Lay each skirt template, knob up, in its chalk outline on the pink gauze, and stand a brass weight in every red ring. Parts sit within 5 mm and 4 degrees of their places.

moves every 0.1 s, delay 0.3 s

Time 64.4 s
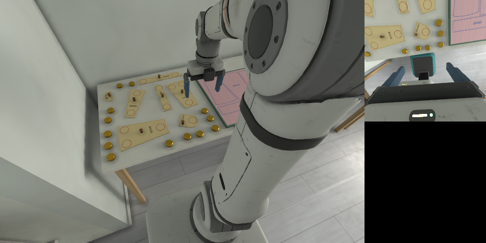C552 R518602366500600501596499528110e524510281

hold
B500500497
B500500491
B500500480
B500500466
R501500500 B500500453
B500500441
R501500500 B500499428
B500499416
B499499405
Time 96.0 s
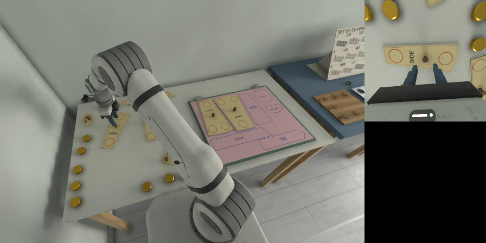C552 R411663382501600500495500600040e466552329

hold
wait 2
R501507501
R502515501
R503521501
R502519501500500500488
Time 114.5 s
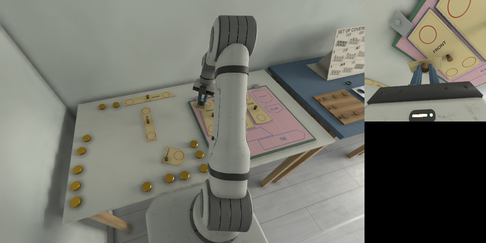C552 R531658407490597478592501460017e532545348

R561501504500490499500
R561501504500490499500
R561500504500490500500
R561500505501490500500
R561500505501490499500
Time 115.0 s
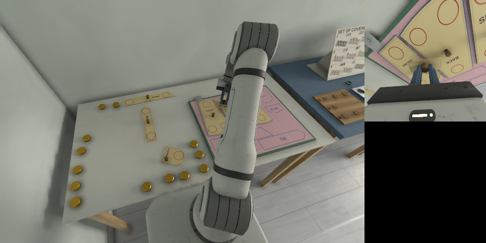C552 R561658409494597476597500477017e547550350

R561500505500490499500
R561500505500490500500
R561501504500490500500
R560500504500490499500
R559501504500490499500
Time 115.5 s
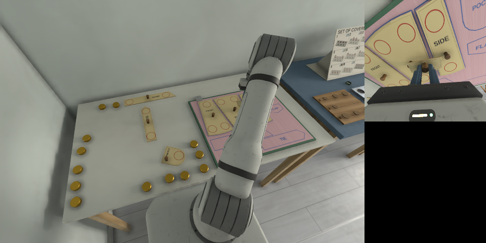C552 R592658412498597475600500494017e562560352

R555502504501491500500
R548504503501492500500
R537507503500494499500
R525511502500495499500
R515514502
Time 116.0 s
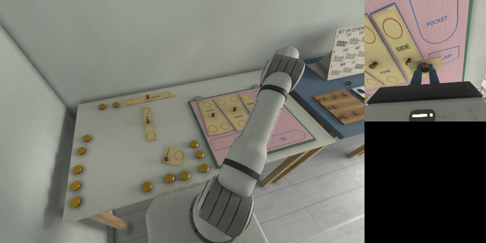C552 R622659413502597476599501511017e575576353

R508513501
R503510500
R501506500
hold
R500501500
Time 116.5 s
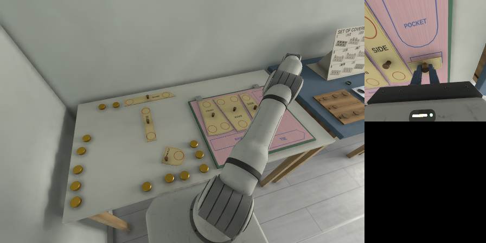C552 R632664414504597476599500516017e579586354

R500500500500499500500
hold
R500500500
R501502499
R502505497
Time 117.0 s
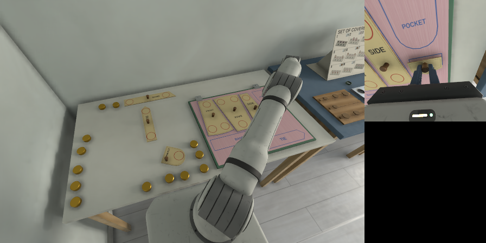C552 R632665414504597476599500517017e579587354

R503507496
R502508497
R501507499
R500505500
R500502500500500500513
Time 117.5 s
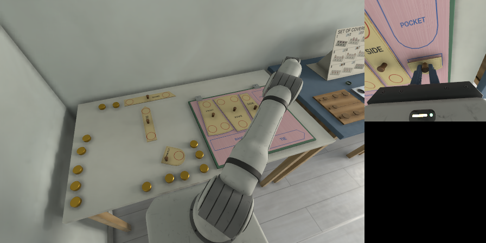C552 R633667413504597476599500517017e580587354

R500501500
hold
hold
hold
hold
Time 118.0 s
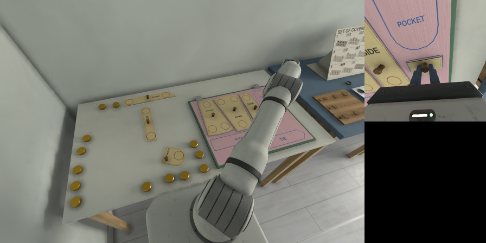C552 R633670413504597476599500517027e580588354

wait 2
R500493500
R499487500
R497481500
R493481499500499500510
R484483498
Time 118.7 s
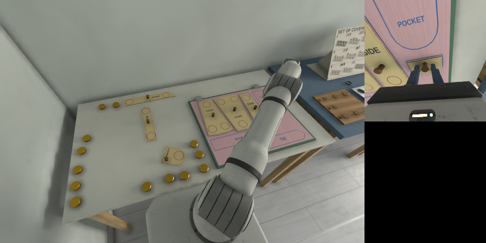C552 R633667413504597476599500517030e580587354

R473487496501498500500
R461493494502496500500
R453496493502495501500
R447499492502495501500
R444499493502495501500
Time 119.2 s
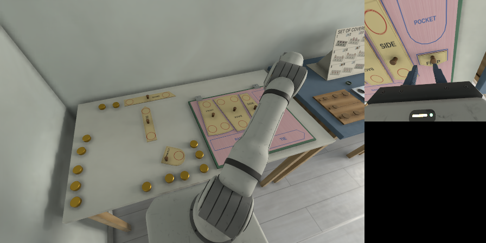C552 R622660412505597478598499520040e574571352

R442499492502495501500
R443499492502495501500
R443499491502495501500
R443499492502495501500
R443499492502495501500
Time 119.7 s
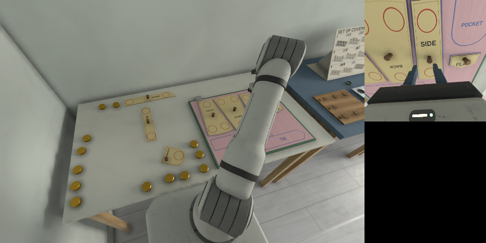C552 R594660408506598482596500529040e559553348

R443499492502495501500
R443499492502495501500
R443499492501495501500
R443500492501495502500
R443500492502495502500
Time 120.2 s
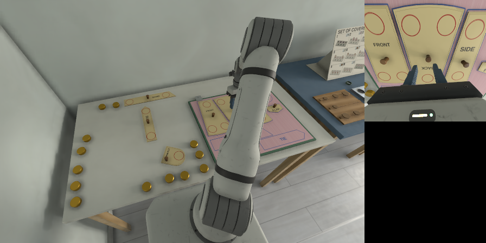C552 R566660404507599486593499538040e544543345

R443499491502495502500
R443499491502495501500
R443500492502495501500
R443500492502495501500
R443499492502495502500
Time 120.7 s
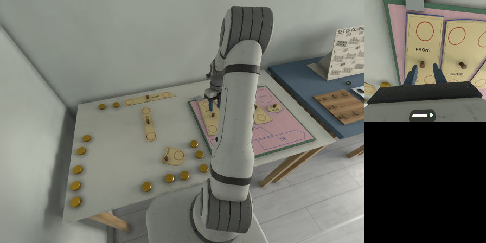C552 R537660400506599490589500546040e529537341

R443499492502494502500
R443500492502494502500
R443500492502495502500
R443500491501495502500
R443500491501495502500
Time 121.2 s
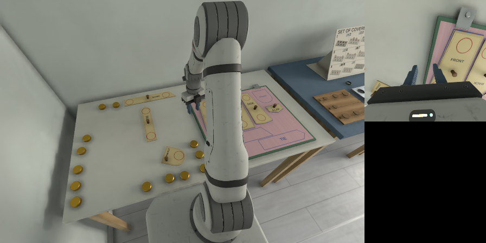C552 R508660396505600494584499554040e515534338

R443500492502495502500
R443500492502495502500
R443499492502495502500
R444500492501495502500
R449502493501495502500
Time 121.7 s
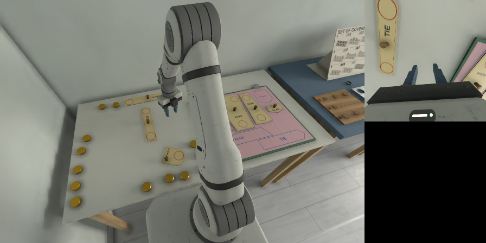C552 R479660392503600497579500561040e501535335

R457505493501496501500
R469507495501497501500
R479507497501498501500
R488505499
R494502499
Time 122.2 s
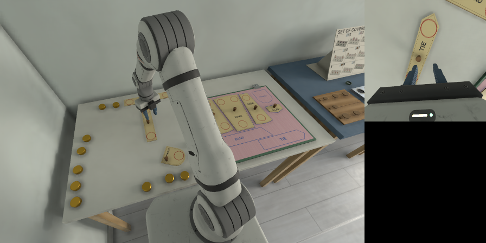C552 R456662388501600499574500567040e489538333

R498500499
hold
R500500500
hold
hold
R501508499
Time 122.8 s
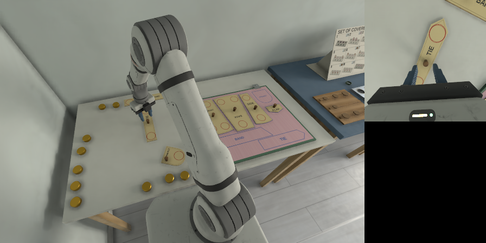C552 R452663388500600500573500568040e487540333

R502516499
R502522499
R501520500500500500488
R500514499
R500508500
R500503500
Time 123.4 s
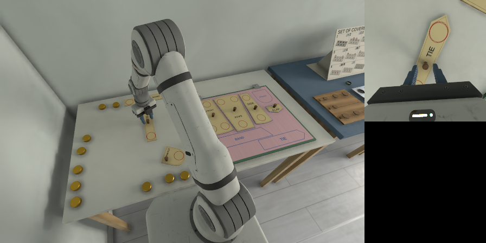C552 R453670388500600500573500568040e485543336

hold
hold
R500500500500500500486
hold
hold
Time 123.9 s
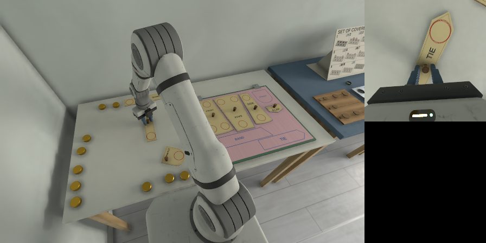C552 R452673388500600500573500568028e484545337

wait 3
R500495500
R500488500
R500478500
R502473499
R509475498500502500500
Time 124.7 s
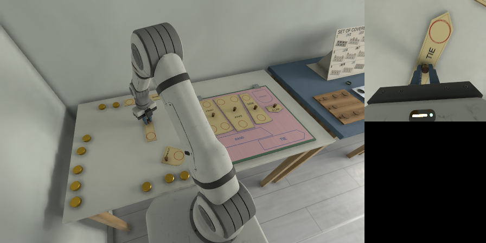C552 R452672388500600500573500568017e485544336

R519481497500505500500
R532486496500508500500
R543491494500511500500
R552495492500514500500
R557498491500515500500
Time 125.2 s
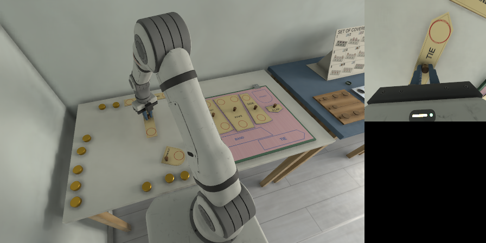C552 R458661387500600500576500565017e491536331

R559499491500515500500
R560499490500515500500
R560499490500516499500
R560499491500516499500
R559500491500516499500
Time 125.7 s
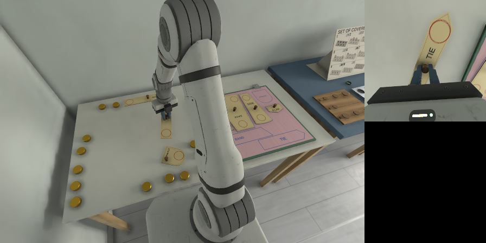C552 R485659383499600500590501544017e506529328

R559500491500515500500
R560500490500515499500
R560499491500515499500
R560499491499516499500
R560500491499516500500
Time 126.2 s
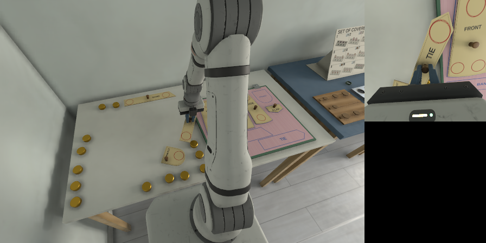C552 R514659378499600500598501518017e521525325

R560500491500515499500
R560500491500515499500
R559499491500515499500
R560500491500516499500
R560500491500516499500
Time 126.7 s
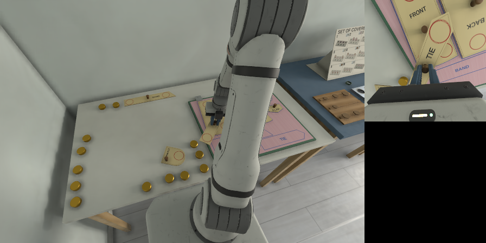C552 R544659373500600500600500491017e536524323

R560500491500516500500
R560500492500515500500
R560500491499515499500
R560500491499515499500
R560500491500516499500
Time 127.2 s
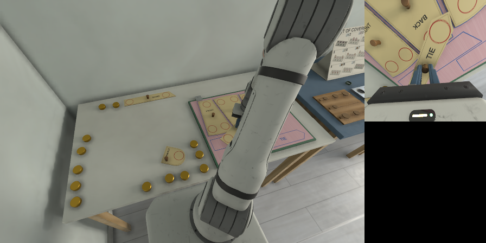C552 R574659368499600500593501464017e552526321

R561500492500516499500
R559501492500515499500
R554502492500514500500
R547503493500512500500
R536506494500509499500
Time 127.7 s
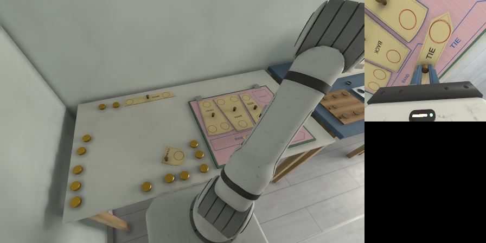C551 R604659364500600500580500440017e567531319

R525510496500506499500
R515513498500504499500
R508514499
R503510500500501500500
R500506500
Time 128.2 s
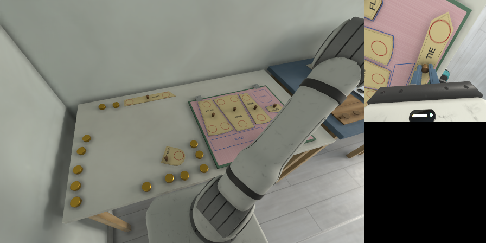C552 R624662361500600500569500428017e577538319

R500502500
hold
hold
R499503499
R498507498
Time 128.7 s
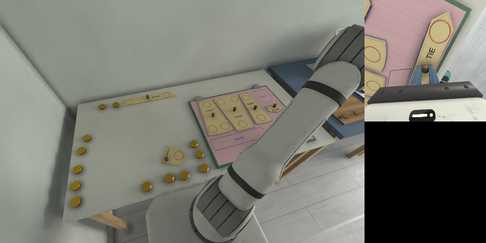C552 R625666360500600500568500427017e578539320

R498510498
R499510499
R499508500500501500500
R500505500500501500513
R500502500
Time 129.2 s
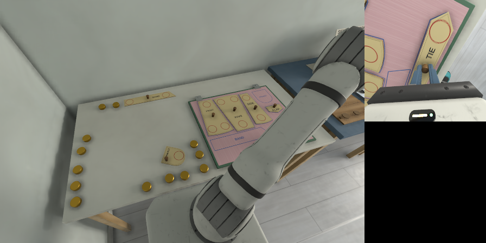C552 R624669360500600500568500427017e580541321

hold
hold
hold
hold
R500492500
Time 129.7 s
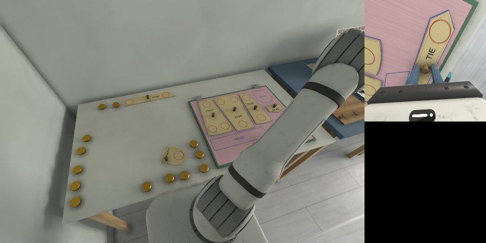C552 R624671360500600500567500426030e580542321

R500483500
R500474500
R500471500
R500474501
R500482500
R500492500
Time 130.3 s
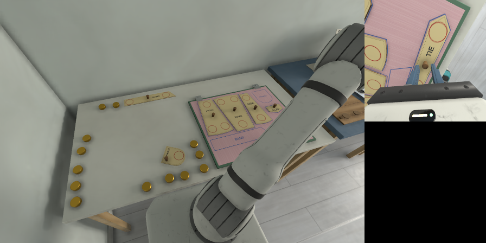C552 R624662360500600500567500426030e576537318

hold
hold
B499500500
B492500500
B480500500
B469500500
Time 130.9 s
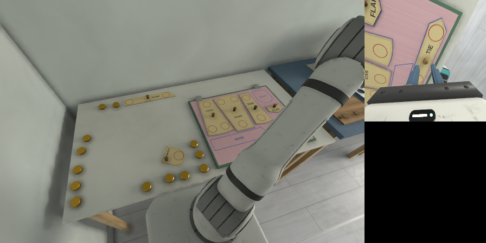C552 R624657360500600500567500426030e575535316

B465500499
B468500499
B477500499
hold
hold
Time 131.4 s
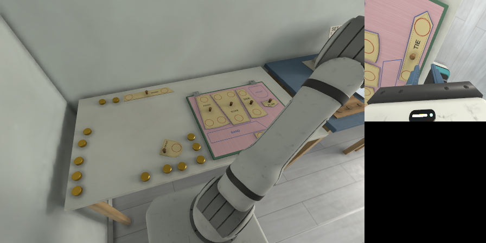C551 R624657360500600500567500426030e575535317

hold
hold
hold
hold
R489507499499501501510 B500500500
